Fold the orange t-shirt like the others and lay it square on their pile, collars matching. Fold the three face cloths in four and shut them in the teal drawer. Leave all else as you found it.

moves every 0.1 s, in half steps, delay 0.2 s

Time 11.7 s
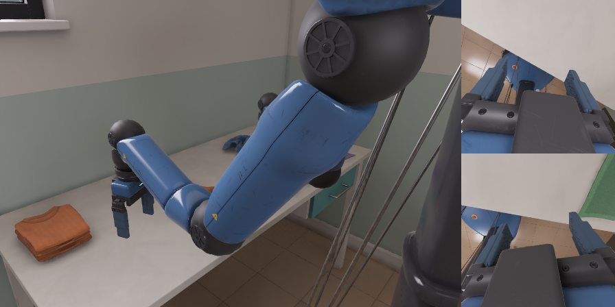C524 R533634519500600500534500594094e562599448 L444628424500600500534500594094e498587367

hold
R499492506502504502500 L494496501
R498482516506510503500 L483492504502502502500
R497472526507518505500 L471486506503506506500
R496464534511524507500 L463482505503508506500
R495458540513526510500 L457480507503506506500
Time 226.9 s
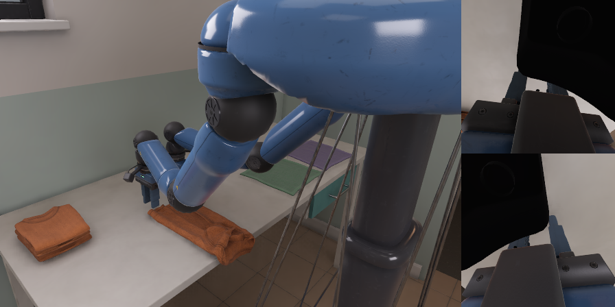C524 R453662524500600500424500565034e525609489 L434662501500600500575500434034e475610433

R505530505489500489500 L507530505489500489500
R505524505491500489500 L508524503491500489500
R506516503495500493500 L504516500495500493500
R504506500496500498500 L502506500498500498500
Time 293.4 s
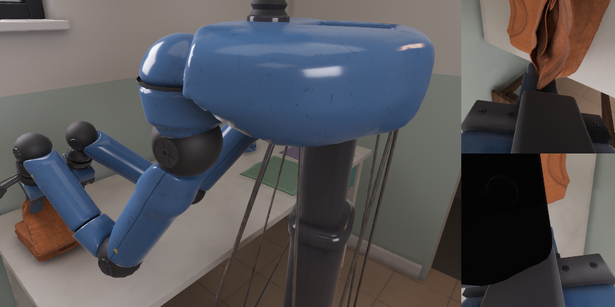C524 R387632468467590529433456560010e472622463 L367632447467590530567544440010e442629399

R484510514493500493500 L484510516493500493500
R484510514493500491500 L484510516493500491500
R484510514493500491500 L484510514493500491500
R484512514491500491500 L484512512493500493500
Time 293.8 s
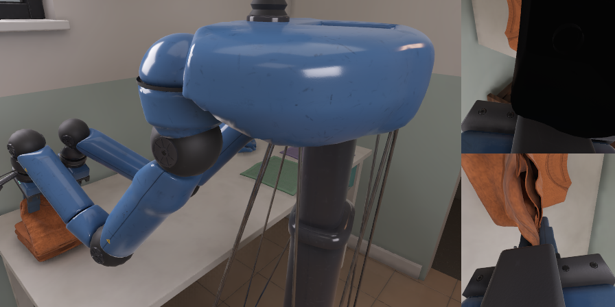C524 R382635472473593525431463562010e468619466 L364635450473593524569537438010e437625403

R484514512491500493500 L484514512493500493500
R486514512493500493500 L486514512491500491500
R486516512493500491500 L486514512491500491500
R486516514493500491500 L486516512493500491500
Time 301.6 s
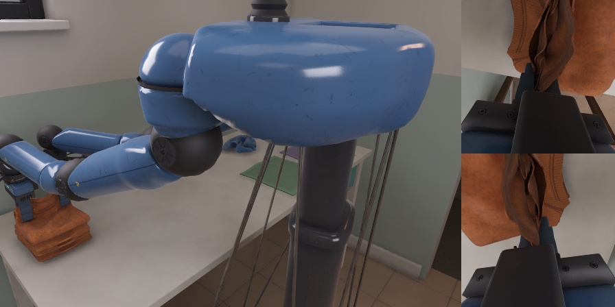C524 R366653486496600504425495566010e448593478 L347653465496600503574505433024e417594419

R482492516510500513540 L480492516510500513500
R482492518510500513535 L482492516510500513507
R480492516510500513500 L482492516510500513500
R482494516512500514500 L482492518512500514500
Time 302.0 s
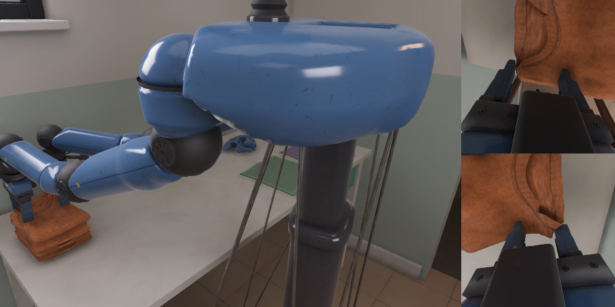C524 R362651489488599511426484565054e449594478 L343651469488599511574516435070e417596419

R482496516513500512500 L482496518513500512500
R480494518511500511500 L480494516511500511500
R480494518508500513500 L480494518511500511500
R480496518510500513494 L480496518511500511495
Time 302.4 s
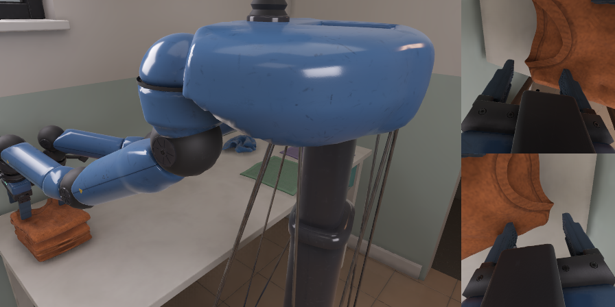C524 R358650493479596520428471563074e450597477 L339650472479596519572529437074e419599418

R477498519509500511500 L477498519509500511500
R477498519507500509490 L477498519507500511491
R484498516507500507500 L484498516507500509500
R491496509505500505487 L491498509505500505495
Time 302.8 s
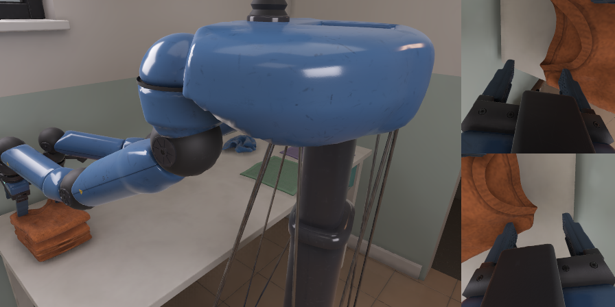C524 R353649497470592526431460561074e450597477 L334649476471592526569540439069e418599418

R496492501 L496494503
R500488500500500500495 L500486500500500500496
R502482498 L502482498
R504476499498500500496 L504476497498500500496
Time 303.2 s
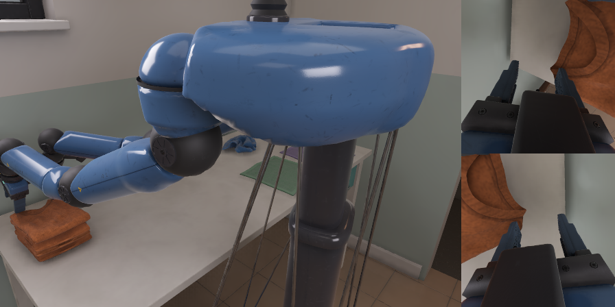C524 R350649500467590530433456559061e449596478 L331649479467590530567545441060e418597418

R505472495498500498500 L507472495498500498500
R507470495 L507470495498500498500
R507472495 L505472495
R507482495498500500500 L504480497
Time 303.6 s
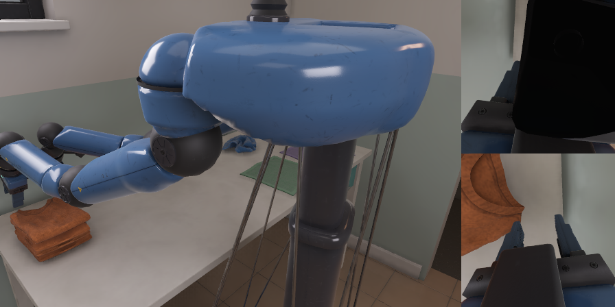C524 R351644499468590529433457560052e449596478 L332644478468590529567543440052e418598418

R502490498 L504492499498500498500
L502496500498500498497
L500498500500500500500
hold
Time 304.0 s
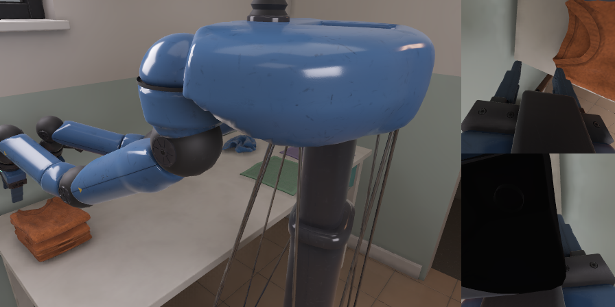C524 R352639498468591528432458560052e450596477 L333639477468591528568542440052e418597418

R500498498
hold
hold
hold
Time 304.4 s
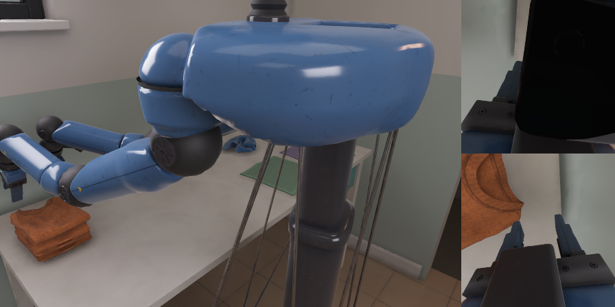C524 R352639498468591528432458560052e449596478 L333639477468591528568542440049e418597418

R512484498502500500500 L505484491502500502500
R525466493504500502500 L513466477503500504500
R538452485505500507500 L520452466505500505500
R549444482505500507500 L526446457505500507500
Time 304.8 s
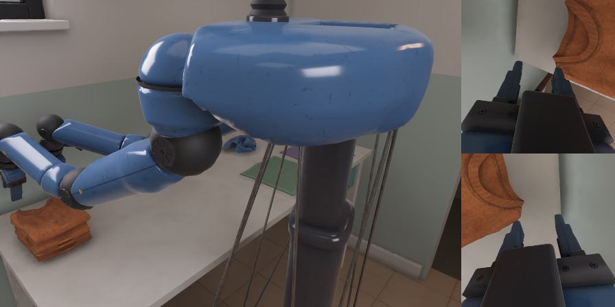C524 R353637498468590529433457560052e450597477 L334637476467590529567543440049e419599417

R555452481505500507500 L530452451505500507500
R557464479505500505500 L534464450505500505500
R560476475504500502500 L537476448503500504500
R560482471 L539482444
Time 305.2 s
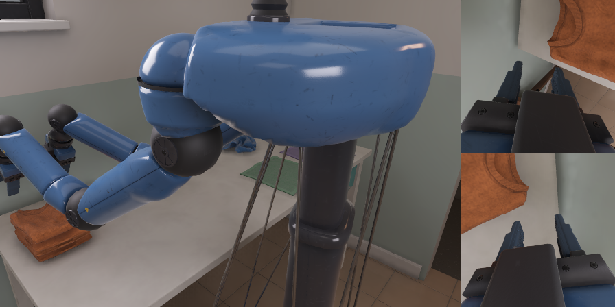C524 R364626494463587532435451558052e457608474 L340626466463587533565549442049e423609411

R563484466502500500500 L543484443502500500500
R565486460504502502500 L548486441502500500500
R566490454 L552490440
R566492456 L552492442500500502500
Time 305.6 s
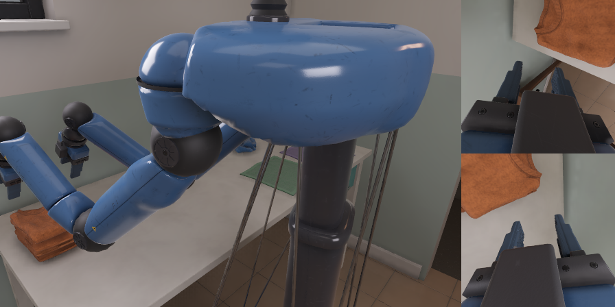C524 R378622487461586534436448557052e465616471 L349622454461585535564552443049e428618404

R553496464502500500500 L542496453
R535500474 L530498467500500500500
R518502486 L514500484
L504502497
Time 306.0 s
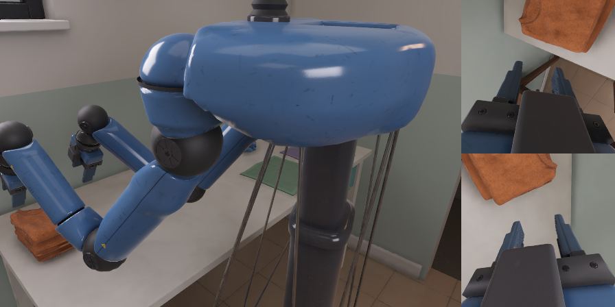C524 R390620477460585536437447556052e472623466 L359621442460585535563553444049e435625398

hold
hold
R497508492496500498496 L506508503498500498500
R494518483495500493491 L513518506497500494493
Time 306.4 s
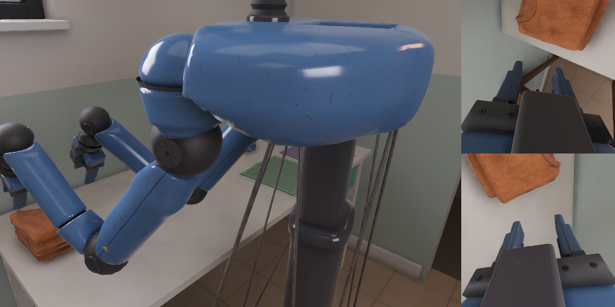C524 R391621477461585536437447556052e474624465 L360621441460585535563553444049e436626397

R491528479493500491500 L521528509493500491500
R489536474489500489486 L523536509489500489488
R489538474489500489500 L521540509490500487500
R491538477489500489495 L521540509490500487483
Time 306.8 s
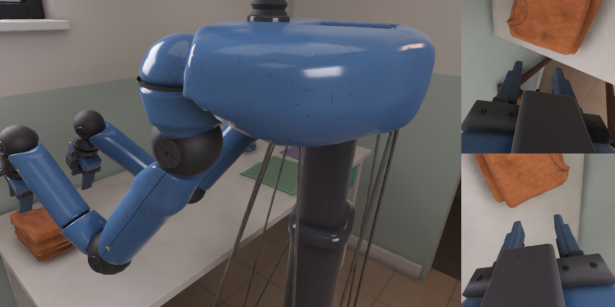C524 R390626473465588532434453559042e473623464 L363626442465588531566547441049e437627398

R493540479489498489500 L517538508489500489500
R494540483489498489495 L515538506489500489496
R494540487487500488500 L513540506489500489500
R495540491487500488497 L510540503489500489497
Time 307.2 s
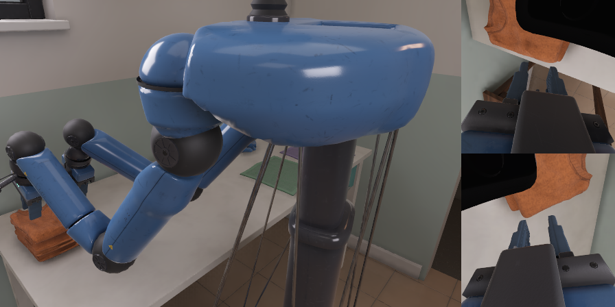C524 R388635468474593524430464562028e471621464 L367635444473593524570536438028e439627399

R497542496491500489500 L506540503491502489500
R498542498491500489500 L504542502493502489500
R498542500491500491500 L502542502493500491500
R500542502493500493500 L500542502493500493500
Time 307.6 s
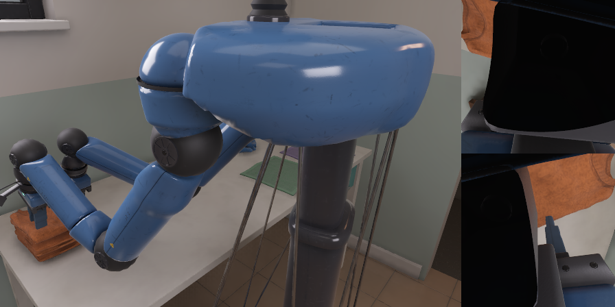C524 R386644466482597516427476564025e469620465 L369644445482597517572524435025e440627401

R500542502 L498542500495500495500
R500542500498500498500 L500540500
R502532498 L502532498
R502520498 L500522498
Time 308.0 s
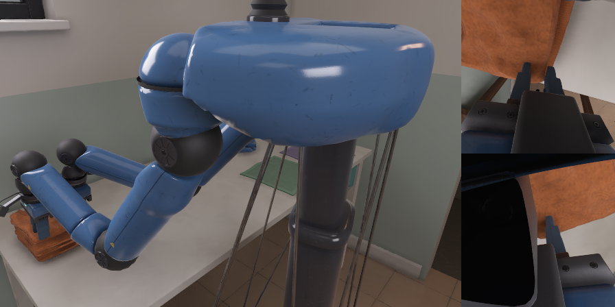C524 R386654466487598512426482565025e469620467 L369654445487598512573518434025e440627401

R500510500 L500510500
R500504500
hold
hold
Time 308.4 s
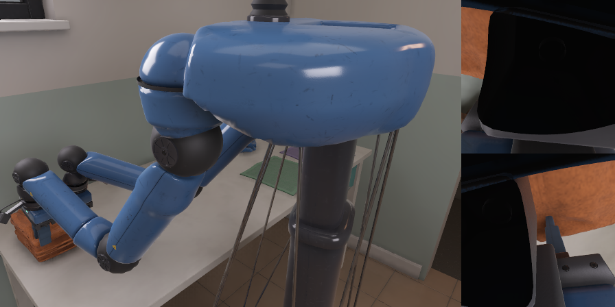C524 R386658466487599512426483565025e470621467 L369658445487598512573518434025e441628400

R500500500500500500494 L500500500500500498494
hold
hold
hold
hold
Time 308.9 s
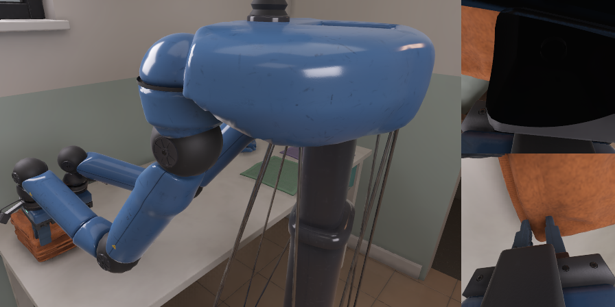C524 R386658466487599512426483565022e470621467 L369658445488598512573518434025e441628400

hold
R500498500500500500495 L500500498500500500495
hold
hold
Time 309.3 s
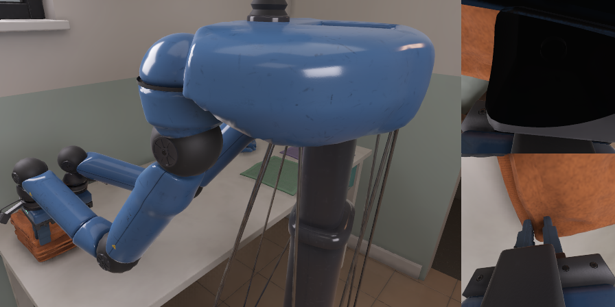C524 R386658466487599512426483565019e470621467 L369658445488598512573517434019e441628400

hold
R500500500500500500496 L500500500500500500495
hold
hold
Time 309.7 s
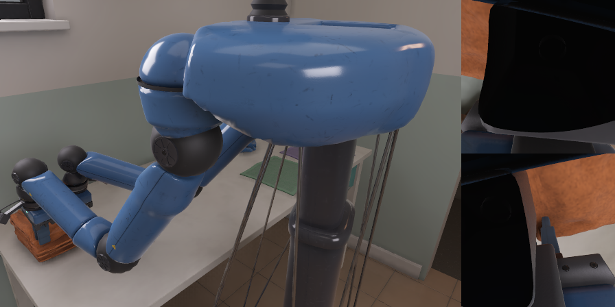C524 R386658466487599512426483565010e470621467 L369658445488598512573518434009e441628400

hold
R500500500500500500497 L502500500500500500497
hold
R502500500500500500504 L500500500498500500503
hold
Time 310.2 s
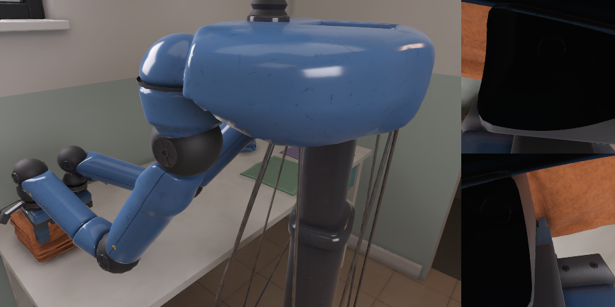C524 R386658466487599512426483565004e470621467 L369658445488598512573518434005e441628400

R500500500
hold
R502500498 L502500498
R505498495 L504500497
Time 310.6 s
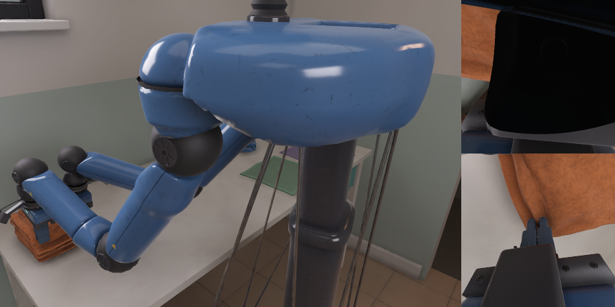C524 R386658466487599512426483565006e470621467 L369658445488599512573517434007e441628400

R509498493 L504498497
R509498493 L507498495
R509498493 L507498495
R509498493 L507498495
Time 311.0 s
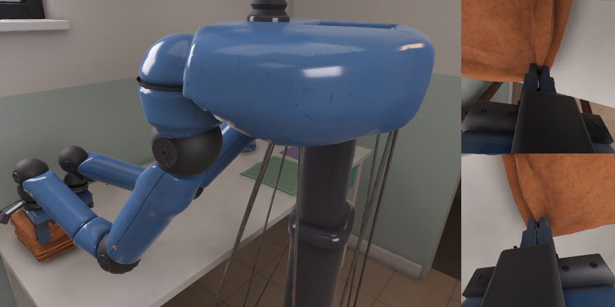C524 R388658465487599512426483565006e471622467 L370658444488599512573517434007e442628400

L504498497
R502498498 L502498498
hold
hold
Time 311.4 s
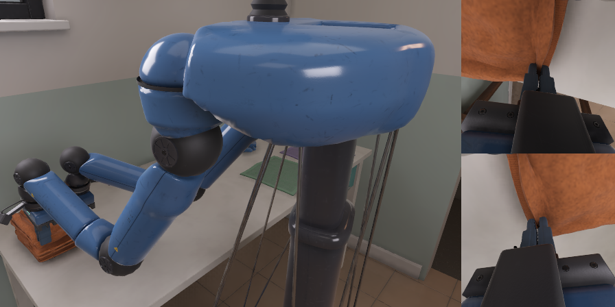C524 R389658464487599512426483565006e472623466 L371658444488599512573517434007e443629399

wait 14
R500500500500500500495 L500500500500500500495
hold
hold
hold
hold
hold
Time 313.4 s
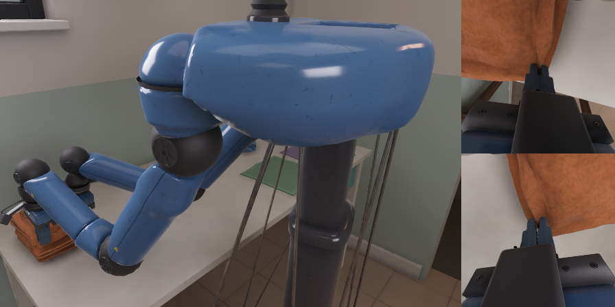C524 R389658464487599512426483565002e472623466 L371658444488599512573517434004e443629399

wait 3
R502498496 L500498496
R503498492 L501498494
R503498492 L501498494
R503498492 L501498494
R503498492 L501498494
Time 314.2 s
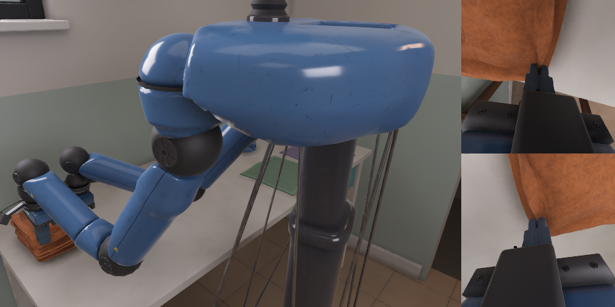C524 R389657463487599512426483565002e472623466 L371657443488599512573517434004e443629399

R503498492 L501498494
hold
hold
L500500500
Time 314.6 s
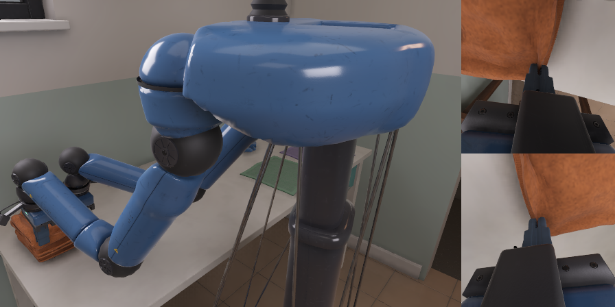C524 R390657461487599512426483565002e473623465 L371657442488599512573517434004e443629398

hold
R500500500500500500520 L500500500500500502518
R502498498 L502498498
R502496496 L504498497
R504498497 L504498497
R504498497 L504498497
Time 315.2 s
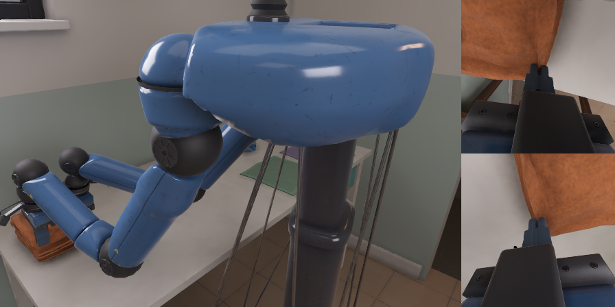C524 R390657461487599512426483565002e473623465 L371657441487598511573517434004e443630398

R504498497
L502498498
hold
hold
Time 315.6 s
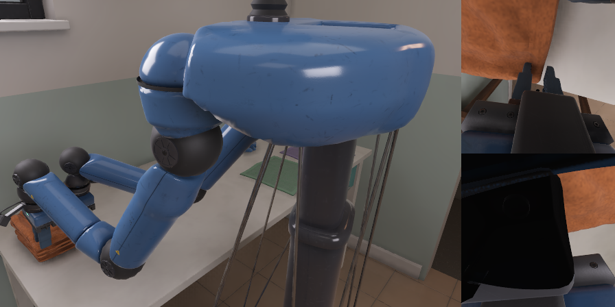C524 R391657460487599512426483565022e473623465 L372657441487598511573517434022e444630398

R500496500 L500496500502500500500
R500484500502500502500 L500484500504500502500
R502468502503500506500 L502468498503500504500
R503452504507500509500 L502450496507498507500
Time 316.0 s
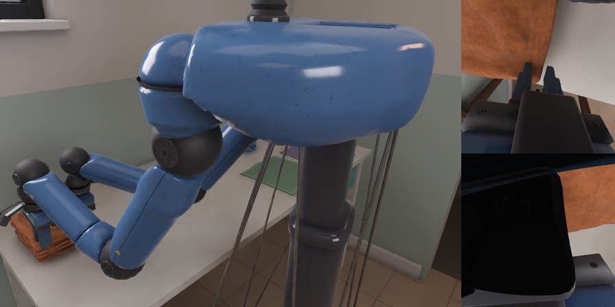C524 R391656460487599512426483565022e473623465 L372656441487598512573518434022e444630398

R505440507511500511509 L499438496509498511509
R505436509512500514500 L493436495512500514500
R504438515514500516517 L489438495514500516517
R505438523516500518500 L483438494514500518500
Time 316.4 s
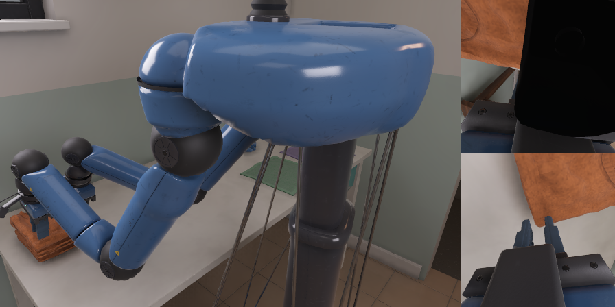C524 R391646461481597517428475564022e474624464 L372646440481597517573525436022e444630397

R509440527516500518516 L479438493516500518509
R510440532516500518500 L475440493516500516500
R512442536514500516504 L473444493514500516503
R510456532511500511500 L477456493510500513500
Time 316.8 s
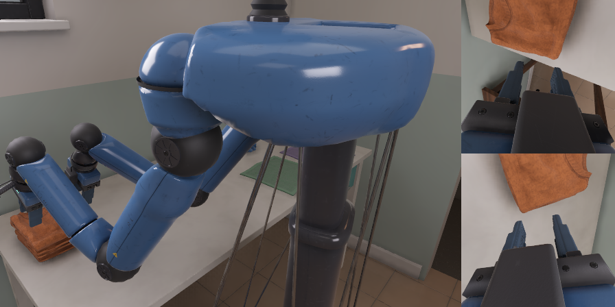C524 R393633466468591527432458560046e476625463 L368632439469591528568542440047e442630395

R505470521509500509500 L483470494509500509500
R503484510 L490484497
hold
R500500502
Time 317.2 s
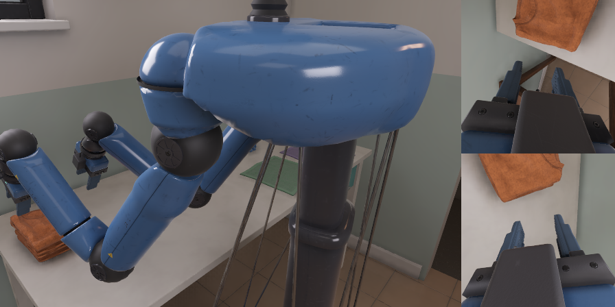C524 R395623472459584535437446556050e477626463 L363622437460584536563554444050e439629394

hold
L500498500
R500492498e500492500 L500490500500500502500e502492500
R500476498e500478500 L500478500e502478500
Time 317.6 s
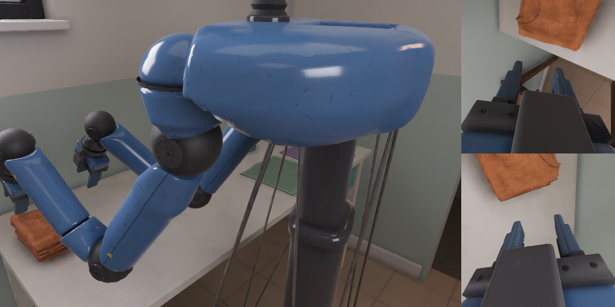C524 R395622473459584536437446556050e477626463 L363622437460584536563554445050e439629394

R502462500e500464500 L502464500e500464500
R502452500e496456500 L502452500e496456501
R502450500e496456500 L502448500e494454501
R500454500e496458500 L500454500e496456501
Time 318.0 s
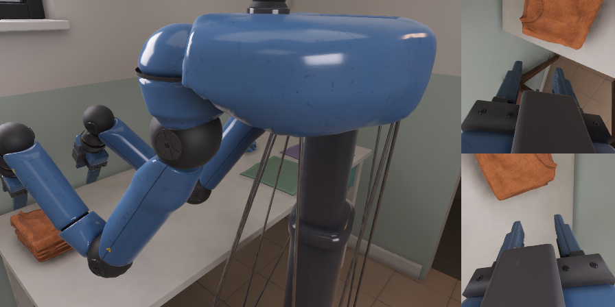C524 R395617473459584536437446556050e477621463 L363617437459584536563555445050e439624394

R500460500e500460500 L500460500e498460500
R500464500e502462500 L500464498e500462500
R500462500e502462500 L500464498e500462500
R500460500e500460500 L502460500e500460500
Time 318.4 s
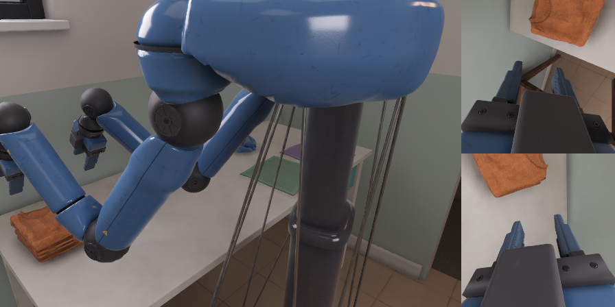C524 R395607473459584536437446556050e476612463 L363606437459584536563555445050e438615394

R500460500e502460500 L502460500e500460500
R502468500e506464501 L500468500e504462499
R502482500e508476501 L500482500e506474497
hold
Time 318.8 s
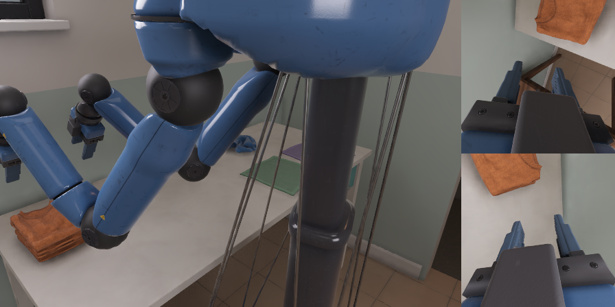C524 R395598473459584536437446556050e476603463 L363598437459584536563555445050e438606394

hold
hold
hold
hold
